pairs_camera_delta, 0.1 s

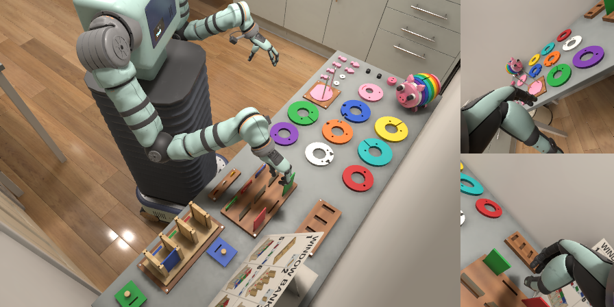R 140 67 1001, 2 57 82, 78 50 -37, 16, tips 12 26 105, 18 53 105, 3 54 106. L 123 -355 1319, 3 57 82, -96 -21 18, 81, tips 13 10 103, 18 -89 104, 3 -90 105. Base. Camera 1023, -3 -57 -82

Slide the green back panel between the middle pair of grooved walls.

R: position x=+34 y=-10 z=+28 rotation rx=+0.1 ry=+0.6 rz=+0.1 grip=+1 thumb thumb_x=+0 thumb_y=-1 thumb_z=+0 index index_x=+0 index_y=+0 index_z=+0 middle middle_x=+0 middle_y=+0 middle_z=+0 | L: position x=+0 y=+0 z=+0 | base forward=+0 left=+0 turn_left=+0.0
